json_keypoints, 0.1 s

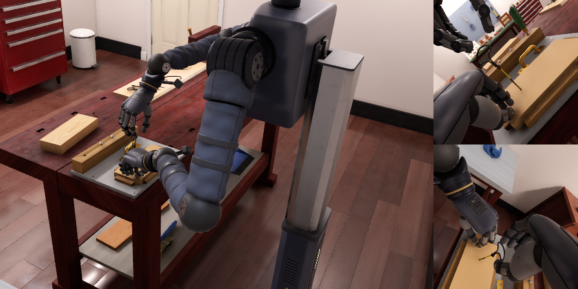R 454 51 159, 0 0 -100, 19 98 0, 29, tips 15 25 124, 21 69 125, 4 69 125, -12 69 122, -27 71 110. L 432 99 37, 36 -13 -92, -87 32 -38, 1, tips 15 -39 124, 21 -55 126, 4 -55 125, -12 -56 122, -28 -58 109. Base. Camera -295 1071 848, 36 -79 -50, -89 -46 7
{"right": {"points": [453.6, 51.9, 278.9, 449.5, 27.2, 159.0, 458.8, 75.6, 158.8], "thumb": [15.0, 24.8, 124.3], "index": [21.0, 68.6, 125.3], "middle": [4.2, 69.4, 124.9], "ring": [-12.2, 69.0, 121.8], "little": [-27.2, 71.2, 109.6]}, "left": {"points": [388.8, 114.6, 148.1, 422.7, 102.0, 33.2, 441.0, 95.4, 41.3], "thumb": [14.6, -39.0, 123.7], "index": [20.8, -55.1, 125.5], "middle": [4.2, -55.3, 125.5], "ring": [-12.3, -55.8, 122.0], "little": [-27.9, -57.8, 109.2]}, "base": [0.0, 0.0, 0.000]}

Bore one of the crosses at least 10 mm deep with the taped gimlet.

{"right": {"points": [457.7, 50.0, 277.8, 462.6, 25.2, 157.9, 454.3, 74.2, 157.7], "thumb": [14.9, 24.9, 124.3], "index": [21.4, 68.7, 125.4], "middle": [4.1, 69.6, 124.5], "ring": [-12.2, 69.2, 121.8], "little": [-27.3, 71.3, 109.6]}, "left": {"points": [388.5, 115.7, 140.7, 413.6, 106.7, 22.1, 447.3, 94.4, 36.4], "thumb": [14.4, -21.2, 126.9], "index": [20.7, -55.3, 125.1], "middle": [4.3, -55.4, 125.2]}, "base": [-0.1, 0.0, 0.000]}
